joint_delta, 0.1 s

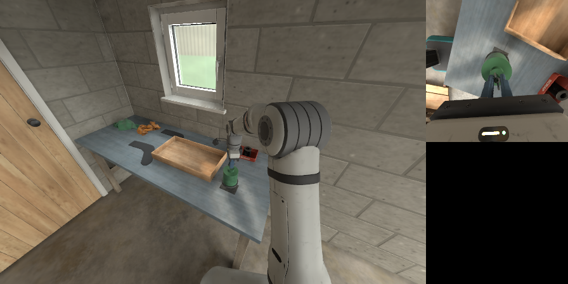R joints -15 25 100 0 55 -85, 571 141 191, 1 0 -100, 99 17 1, 14. Torso joints 459. Base. Camera 11 162 727, 81 11 -58, 14 -99 0

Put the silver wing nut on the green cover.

R500505505500489500486 B500500500
